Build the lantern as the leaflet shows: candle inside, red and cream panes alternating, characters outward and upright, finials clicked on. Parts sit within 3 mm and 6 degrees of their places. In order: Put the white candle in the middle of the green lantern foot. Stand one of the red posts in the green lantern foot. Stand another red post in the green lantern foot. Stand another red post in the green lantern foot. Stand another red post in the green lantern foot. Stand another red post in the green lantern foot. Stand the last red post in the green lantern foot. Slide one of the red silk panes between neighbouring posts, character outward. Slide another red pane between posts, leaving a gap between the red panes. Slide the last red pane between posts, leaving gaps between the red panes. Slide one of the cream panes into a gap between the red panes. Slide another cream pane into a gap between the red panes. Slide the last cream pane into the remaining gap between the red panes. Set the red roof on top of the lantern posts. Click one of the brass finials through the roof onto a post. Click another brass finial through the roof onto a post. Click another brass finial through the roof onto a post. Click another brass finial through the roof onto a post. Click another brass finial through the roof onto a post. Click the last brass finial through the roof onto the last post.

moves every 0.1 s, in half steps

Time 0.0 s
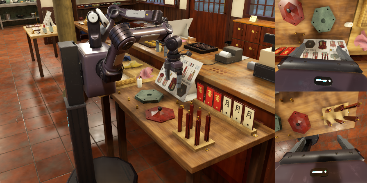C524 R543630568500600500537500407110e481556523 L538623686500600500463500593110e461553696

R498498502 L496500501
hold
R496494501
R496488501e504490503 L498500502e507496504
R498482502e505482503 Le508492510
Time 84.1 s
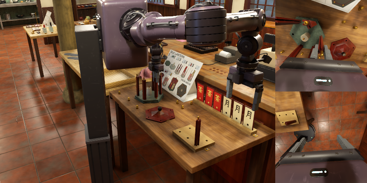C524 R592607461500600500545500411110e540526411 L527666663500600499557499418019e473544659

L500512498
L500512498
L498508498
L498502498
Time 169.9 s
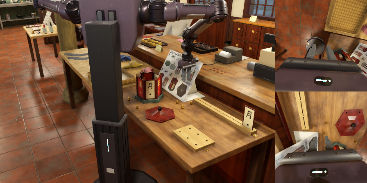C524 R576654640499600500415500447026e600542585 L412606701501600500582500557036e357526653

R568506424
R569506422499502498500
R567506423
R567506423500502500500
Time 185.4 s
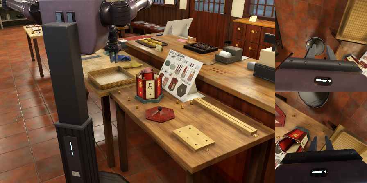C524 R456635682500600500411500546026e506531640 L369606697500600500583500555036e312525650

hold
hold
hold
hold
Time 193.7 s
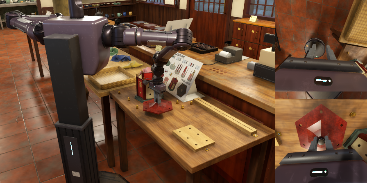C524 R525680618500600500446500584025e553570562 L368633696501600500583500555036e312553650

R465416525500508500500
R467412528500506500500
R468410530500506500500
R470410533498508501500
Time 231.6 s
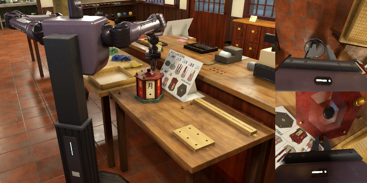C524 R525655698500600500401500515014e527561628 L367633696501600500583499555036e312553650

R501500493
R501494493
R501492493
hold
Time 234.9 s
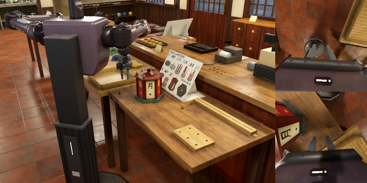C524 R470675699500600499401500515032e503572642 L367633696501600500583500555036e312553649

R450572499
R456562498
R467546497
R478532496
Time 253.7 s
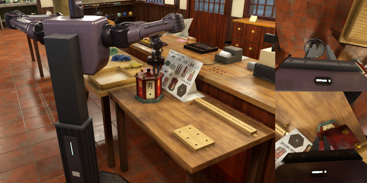C524 R527655662500600499401500515014e548557597 L367633696501600500583500555036e312553650

hold
hold
hold
hold
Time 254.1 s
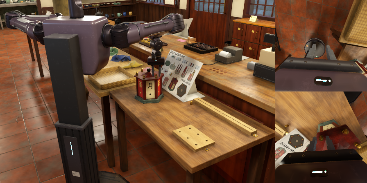C524 R528655662500600499401500515032e548557597 L367633696501600500583500555036e312553650

R499500498
R499496498
R503478496
R508460494500496500500
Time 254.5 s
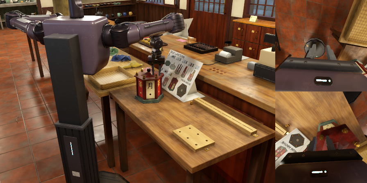C524 R528652662500600499401500514032e548556597 L367633696501600500583500555036e312553650

R528462488500486500500
R551476481500478500500e507486474
R571500472503472501500
R581522470507468501500
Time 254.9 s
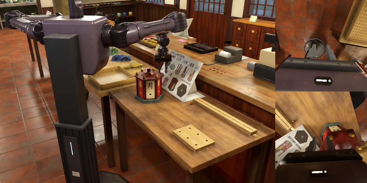C524 R540649658499600501400499496032e550554589 L367633696501600500583499555036e312552650

R582544467509466500500
R577558470512466501500
R573566471512468501500
R572566474513468503500e505536475
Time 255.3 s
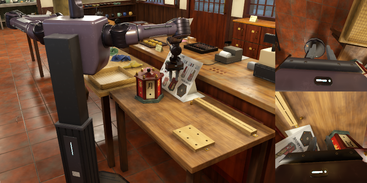C524 R558662652497600509404499471032e553560579 L368633696501600500583500555036e312552650

R572568474511468503500e503538485 Le505500506
R572568474511468503500e500532500
R573566480511468503500e498532517
R572568483509470504500
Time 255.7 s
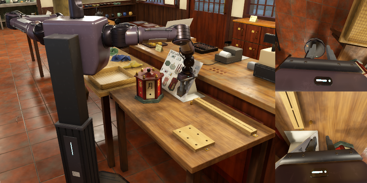C524 R572676647491599514413499451032e553568578 L368633696501600500583500555036e312553650

R566564488506472504500
R556558491503476501500
R541546497502482499500
R526534498502488499500
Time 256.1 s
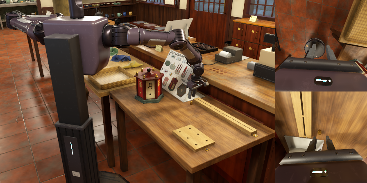C524 R586690645486598515424499435032e550576590 L368633696501600500583500555036e312553650

R512516498
hold
hold
hold
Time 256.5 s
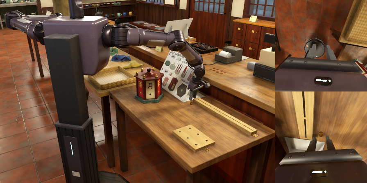C524 R587692645486598515425500434032e549578592 L368633696501600500583500555036e312553650

hold
hold
R495514503
R494530505
R493534504
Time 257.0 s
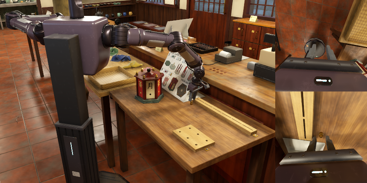C524 R587696646486598515425500434032e548581594 L368633696501600500583500555036e312553650

R493528504
R496514500
R497502499
hold
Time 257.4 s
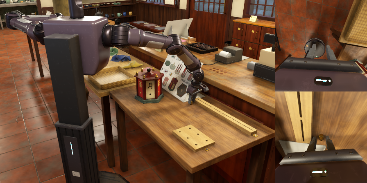C524 R586700647486598515425500434032e546584596 L368633696501600500583500555036e312553650

R498498496499500498474
hold
hold
hold
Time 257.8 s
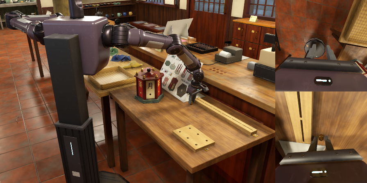C524 R586700647487598514425500434018e546584596 L368633696501600500583500555036e312553650

R497496499
hold
hold
R499488498
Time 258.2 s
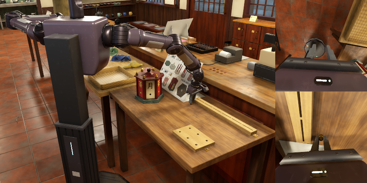C524 R586699647487598514425500434014e546584596 L368633696501600500583500555036e312553650

R499476498
R496474497
R496478497
R499486498
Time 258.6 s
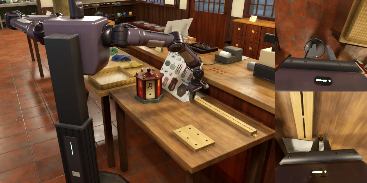C524 R586695647487598515425500434014e548580594 L368633696501600500583500555036e312553650

hold
hold
R484482486
R468464478
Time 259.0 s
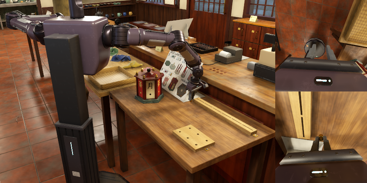C524 R584692645487598514425500434014e549578592 L368633697501600500583500555036e312553650

R452452491
R438444511
R434438534
R437436548
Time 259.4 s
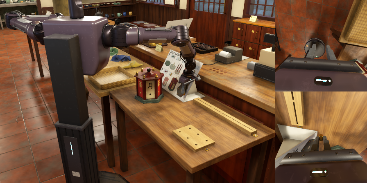C524 R571680650487598515425500434014e552570583 L368633696501600500583500555036e312553650

R439434556
R442434557
R443434559
R443432559
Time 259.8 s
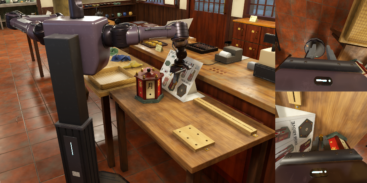C524 R560667662487598515425500434014e552565586 L368633696501600500583500555036e312553650

R443432559
R441434555
R440438553
R440442549
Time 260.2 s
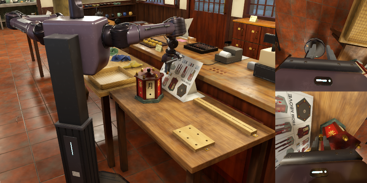C524 R546651676487598514425500434014e550561594 L367633696501600500583500555036e312553650

R445452537e484478540
R452468525e488482529
R468492512
R484512504
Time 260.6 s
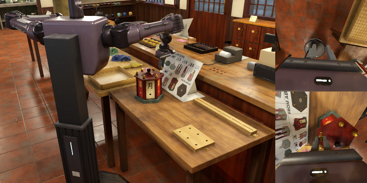C524 R537647681487598514425500434014e547558599 L367633696501600500583500555036e312553650

R494510501501498502500
hold
R500500496
hold
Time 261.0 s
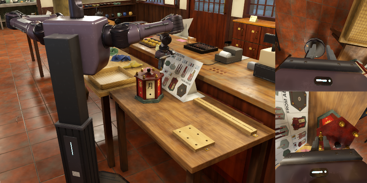C524 R536648682486598514426500433014e547558600 L367633696501600500583500555036e312553650

hold
hold
R501508497
R501516497
R501516497
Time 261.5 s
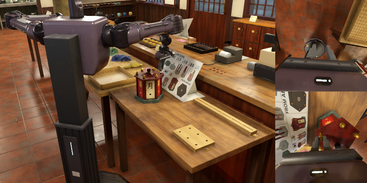C524 R536650681486598514426499433014e547559600 L367633696501600500583500555036e312553650

R501512497
R501510497
R499510498
R498510496
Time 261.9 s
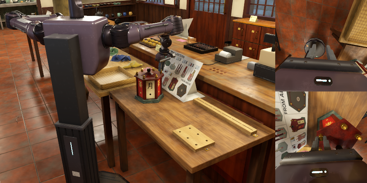C524 R537652681486598514426499433014e547560600 L367633696501600500583500555036e312553650

R499510498
R499512498
R499514498
R500516496
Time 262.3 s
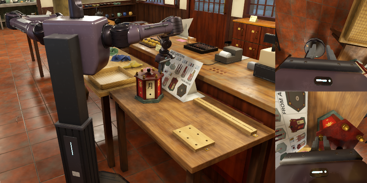C524 R537654682486598515426500433014e547561601 L367633696501600500583499555036e312553650

R500522496
R502522495
hold
hold
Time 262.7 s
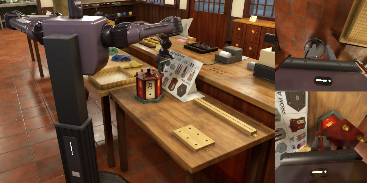C524 R536655682486598516426500433014e547562601 L367633696501600500583499555036e312553650

hold
R501512493
R501504493
R501498493
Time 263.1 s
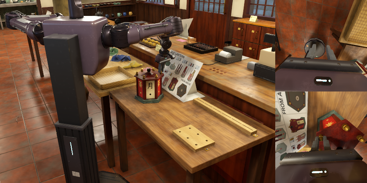C524 R537655682487598515426500433014e547561601 L367633696501600500583500555036e312553650

R500492496
hold
hold
R498494496
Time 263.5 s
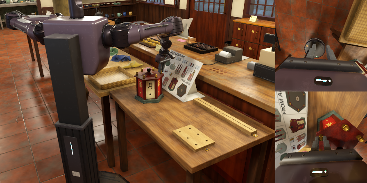C524 R537654681487598514426500433014e547561600 L367633696501600500583500555036e311553649

hold
hold
R498500496
R498504496500500500518
hold
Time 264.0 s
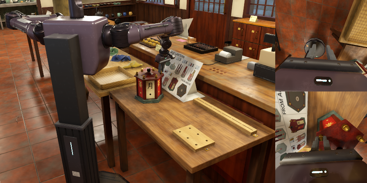C524 R537655681487598515426500433014e547561600 L367633696501600500583500555036e311553649

hold
hold
hold
hold
R501496497
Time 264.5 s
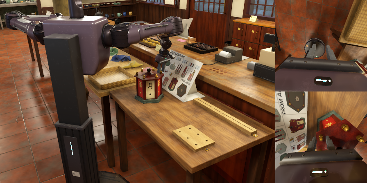C524 R537655681487598514426500433032e547561600 L367633696501600500583500555036e312553650

R500476496500502500500
R499456489500504500500
R498452470500512500500
R497458445499520498500
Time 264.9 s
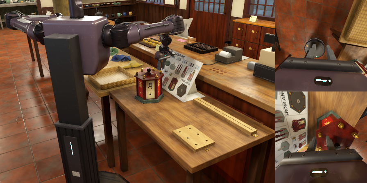C524 R536649680487598515424500435032e549559596 L367633696501600500583500555036e312553649

R496462430493526495500
R496466423486530491500e506482468
R495470421482530491500e502472477
R495470421482530491500e499468480
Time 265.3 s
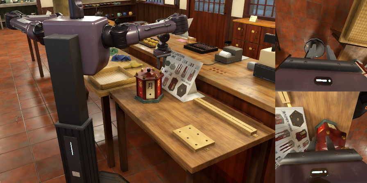C524 R536640662496600509411500455032e551555585 L367633696501600500583500555036e312553650

R496470426485528492500e501474475
R497472429487526496500e501482472
R497478441493522499500e501492472
R496484457497516499500e502498474
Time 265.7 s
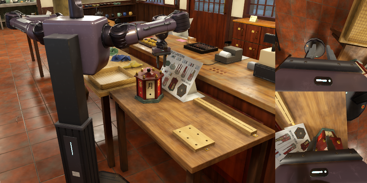C524 R535634648500600501403500474032e552552577 L367633696501600500583500555036e312553650

R499492476
R499496494498502501500
hold
hold
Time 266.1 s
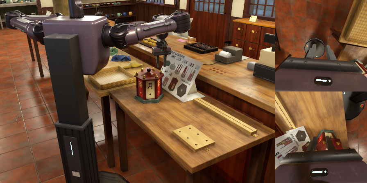C524 R535633645500600500403500477032e552552575 L367633696501600500583500555036e312553650

hold
hold
hold
hold
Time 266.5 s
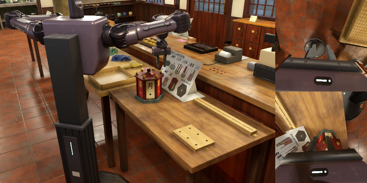C524 R534633645500600500403500477032e552552575 L367633696501600500583500555036e312553650

hold
R499500498
hold
hold
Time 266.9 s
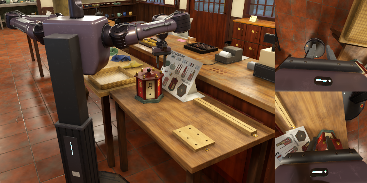C524 R534633645500600499403500477032e552552575 L367633696501600500583500555036e312553650

hold
hold
hold
hold
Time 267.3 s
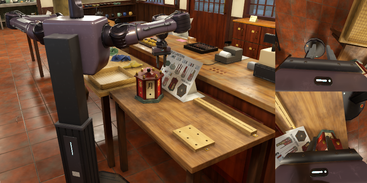C524 R534633645500600499403500477032e552552575 L367633696501600500583500555036e312553650

done
